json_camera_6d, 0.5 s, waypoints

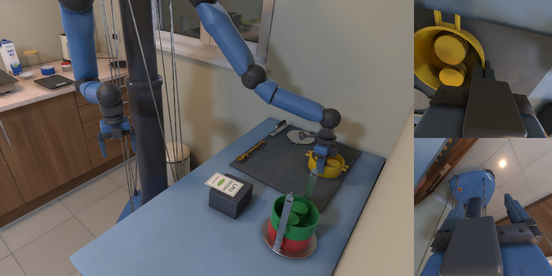R -320 47 992, -3 85 53, -93 18 -32, 94. L 457 125 1088, 5 88 48, -65 39 -65, 7. Base. Camera 716, 3 -85 -53
{"right": {"position": [-0.320, 0.047, 0.992], "rotation": [0.368, 0.503, -0.782, -0.929, 0.175, -0.325], "gripper": 0.094}, "left": {"position": [0.457, 0.125, 1.088], "rotation": [0.754, 0.278, -0.595, -0.655, 0.391, -0.647], "gripper": 0.007}, "base": [0.000, 0.000, 0.000]}

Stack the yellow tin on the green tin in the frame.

{"right": {"position": [-0.320, 0.046, 0.992], "rotation": [0.368, 0.503, -0.782, -0.929, 0.175, -0.325], "gripper": 0.094}, "left": {"position": [0.391, 0.035, 0.945], "rotation": [0.282, 0.402, -0.871, -0.958, 0.176, -0.229], "gripper": 0.000}, "base": [0.000, 0.000, 0.000]}
